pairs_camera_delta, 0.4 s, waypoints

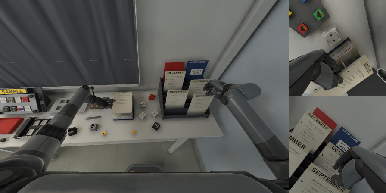R 411 -33 636, -1 41 91, -4 -91 41, 15, tips 17 31 123, 25 62 125, 6 63 124, -14 63 121. L -243 38 779, 100 -9 1, -5 -62 -78, 0, tips 16 -38 123, 24 -53 125, 6 -54 124, -13 -54 121. Base. Head 0 50. Camera 722, 0 -64 -77

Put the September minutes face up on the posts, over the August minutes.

R: position x=+0 y=+4 z=+6 grip=+1 thumb thumb_x=+0 thumb_y=-1 thumb_z=+0 index index_x=+0 index_y=+1 index_z=+0 middle middle_x=+0 middle_y=+0 middle_z=+0 ring ring_x=+0 ring_y=+0 ring_z=+0 | L: position x=+0 y=+3 z=+4 rotation rx=+0.0 ry=+0.1 rz=-0.1 thumb thumb_x=+5 thumb_y=-33 thumb_z=-17 index index_x=-2 index_y=+19 index_z=-9 middle middle_x=+0 middle_y=+7 middle_z=-4 ring ring_x=+0 ring_y=+3 ring_z=-1
